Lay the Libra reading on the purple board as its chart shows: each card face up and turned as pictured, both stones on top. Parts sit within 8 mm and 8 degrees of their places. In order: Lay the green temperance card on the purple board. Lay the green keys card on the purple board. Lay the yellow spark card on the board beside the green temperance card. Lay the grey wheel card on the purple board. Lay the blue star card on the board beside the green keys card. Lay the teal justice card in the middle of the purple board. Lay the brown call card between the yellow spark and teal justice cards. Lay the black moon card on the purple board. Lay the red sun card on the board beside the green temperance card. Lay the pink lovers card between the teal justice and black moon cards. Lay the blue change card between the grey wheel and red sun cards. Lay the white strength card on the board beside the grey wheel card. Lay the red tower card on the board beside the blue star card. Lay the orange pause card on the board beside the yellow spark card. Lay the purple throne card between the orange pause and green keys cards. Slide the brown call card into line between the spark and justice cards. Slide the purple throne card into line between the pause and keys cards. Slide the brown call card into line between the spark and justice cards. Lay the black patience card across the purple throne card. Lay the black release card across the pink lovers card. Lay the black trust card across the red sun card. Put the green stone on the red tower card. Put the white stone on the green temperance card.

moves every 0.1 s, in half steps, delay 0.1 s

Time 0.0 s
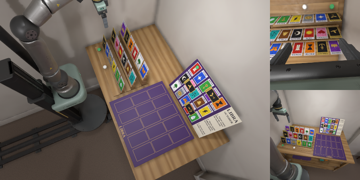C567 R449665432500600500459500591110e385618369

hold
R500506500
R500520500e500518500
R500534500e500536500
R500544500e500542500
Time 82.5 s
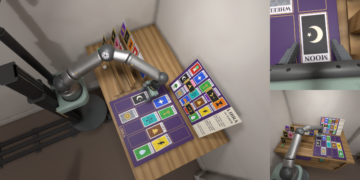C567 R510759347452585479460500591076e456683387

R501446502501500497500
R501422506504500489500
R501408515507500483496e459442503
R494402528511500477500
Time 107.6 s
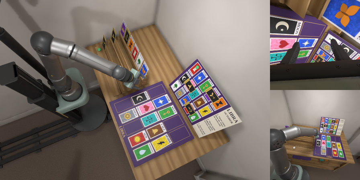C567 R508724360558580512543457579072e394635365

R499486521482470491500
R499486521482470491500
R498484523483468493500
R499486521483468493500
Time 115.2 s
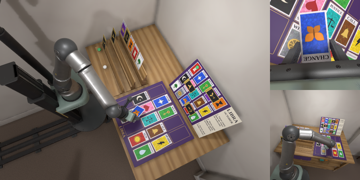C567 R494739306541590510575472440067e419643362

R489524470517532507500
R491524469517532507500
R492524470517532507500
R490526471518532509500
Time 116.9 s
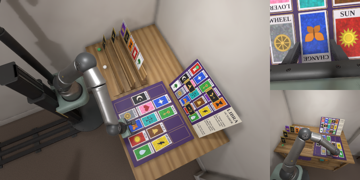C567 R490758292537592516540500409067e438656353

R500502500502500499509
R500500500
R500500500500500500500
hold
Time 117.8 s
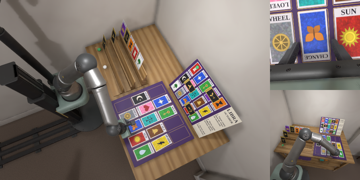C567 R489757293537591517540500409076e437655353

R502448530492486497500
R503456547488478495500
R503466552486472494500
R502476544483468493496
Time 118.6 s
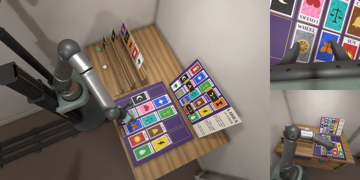C567 R491743310540591512572477434072e418642363

R503484541483468493500
R504484540483468493500
R504486540483468493500
R504486540483468493500
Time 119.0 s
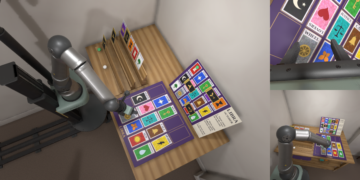C567 R492740319543590510584465458072e409639364

R504486540483468493500
R505486542482468491500
R505486542482468491500
R504486540483468493500
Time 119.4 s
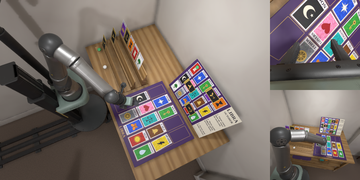C567 R493737329546588508588455485072e401636364

R504486540483468493500
R503486543483468493500
R504484540483470493500
R504484540483468493500
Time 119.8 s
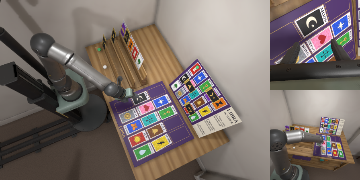C567 R494733338549587508586450513072e394634363

R504484540483468493500
R504484540483468493500
R503486543483468493500
R505484542483468493500
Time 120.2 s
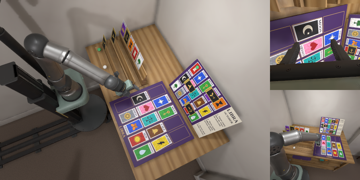C567 R494730347552585509576449541072e389633361

R504484540483468493500
R504484540483468493500
R504484540483470493500
R503484543482468491500
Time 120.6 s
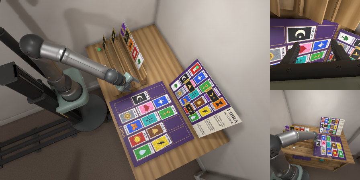C567 R495726356554583511560452564072e385633360

R503482541482468491500
R503482541483468493500
R505484542483468493500
R503484543483468493500
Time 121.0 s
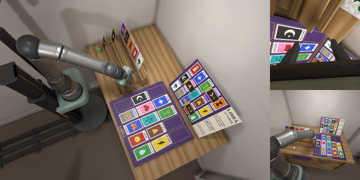C567 R496723365556581514539460583072e383633359

R503484543483468493500
R503484541483468493500
R503486541483468493500
R503486541483468493500
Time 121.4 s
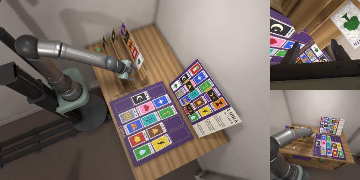C567 R497719375557580517514470594072e382633359

R503484543483468493500
R503484543482468491500
R503488543482468491500
R505488542483468493500
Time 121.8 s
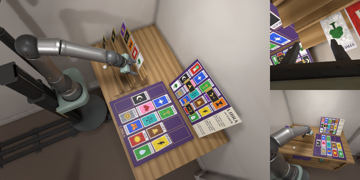C567 R497716384558579520488484598072e382633359

R506488544483468493500
R507490546483470493500
R509496549486476494500
R514500551489480496500
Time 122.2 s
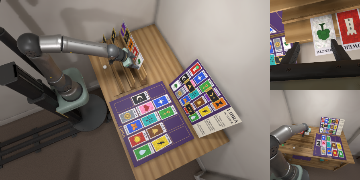C567 R499714395557579523466497594072e384633362

R518512536495490498500
R518520518499498498500
R510516506
hold
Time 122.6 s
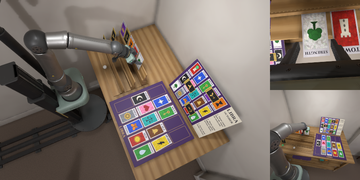C567 R502717400557579524462500592072e389634367

hold
hold
R504504500
R508510503
R509512504
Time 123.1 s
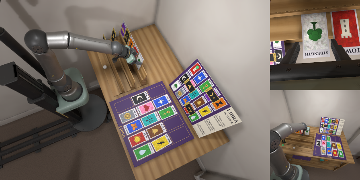C567 R503718400557579524462500593072e390634368

R506510504
hold
hold
hold
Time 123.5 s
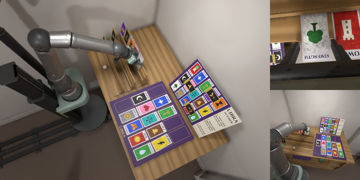C567 R504719401557579524462500592072e391634369

R504504503
R506508504
R505506502
R502502499
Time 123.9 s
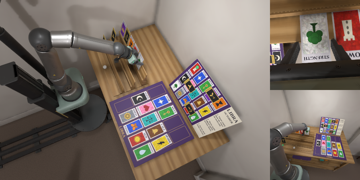C567 R505720401557579524462500592072e392634370

hold
hold
R500500500500500500493
hold
hold
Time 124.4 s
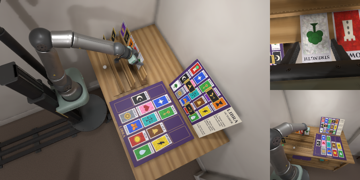C567 R505721401557579524462500592066e392634370

hold
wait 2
R499478498
R496456497
R489444492
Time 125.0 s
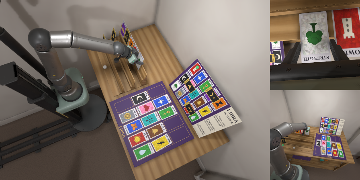C567 R505716401557579524462500592067e390634368

R483450479498500505500
R474468448495500513500
R470490421490498521500
R469514415487498529500
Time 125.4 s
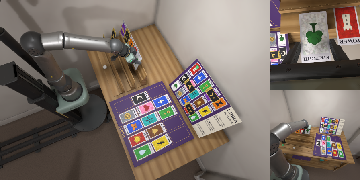C567 R499709390549584521461500592067e385633363

R472530418486500534500
R474542421486500534500
R475548423486500534500e543508532
R475552427484498535500
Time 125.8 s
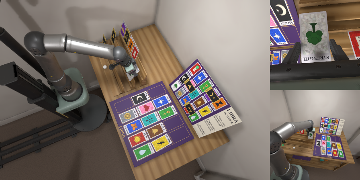C567 R493717372526596511462500592067e392634366

R475552432484498535500
R475554427486500534500
R476556429486500534500
R478556433484500535500
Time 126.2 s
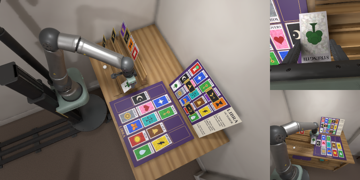C567 R488729356500600500461500592067e405638374

R476556434484500535500
R477556436486498534500
R478558437486498534500
R480562443487500531500
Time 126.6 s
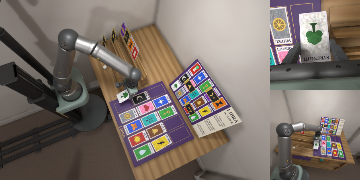C567 R483742342474596489460500592067e422647379

R482564451487500527500
R488556466491500518500
R495544485496500509500
R499522494
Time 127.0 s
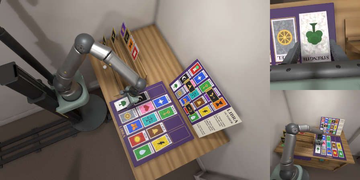C567 R480754334460590483460500592067e434655380

hold
R500500500
hold
R500502500
R501510502
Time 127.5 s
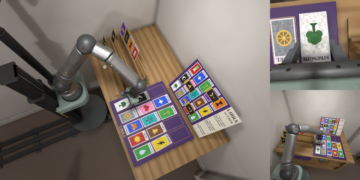C567 R480755334460590482460500592067e435656381

R501518502e509510509
R503518501
R504516503
hold
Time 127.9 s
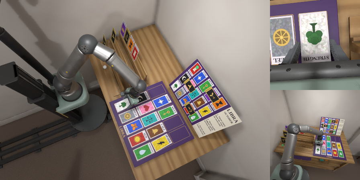C567 R480758334460590482460500592067e437658382

R503504501500500500509
hold
R500500500
hold
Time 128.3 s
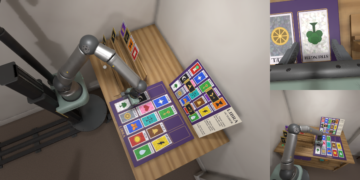C567 R481759334460590482460500592076e437658382

hold
hold
R501476502
R503448505501500497500
R513428522505500488500
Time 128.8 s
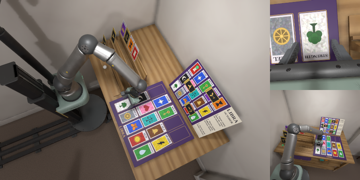C567 R481753335461590483460500592076e434655381

R523422542508500480496
R527428558512500474500
R528438569514500471500
R528448578513500469500
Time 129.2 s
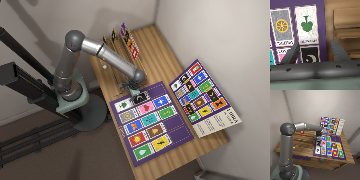C567 R487738347479597491460500592072e420645379

R522454585513500469500
R517458588515502468500
R513460589514502466500
R508464592514500466500
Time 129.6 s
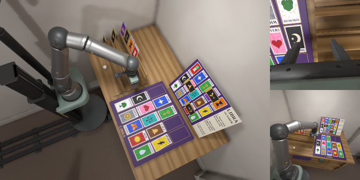C567 R491728366504600501461501592072e404638375

R503468592515500468500
R501470591515500468500
R500470594514500466500
R498470595514500466500
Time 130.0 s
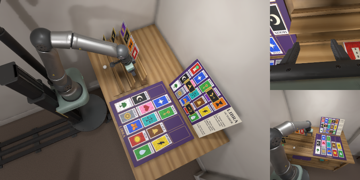C567 R491721387529595512461500592072e390634368

R500470594515500468500
R502472595515500468500
R503476592513500469500
R507484581511500477500
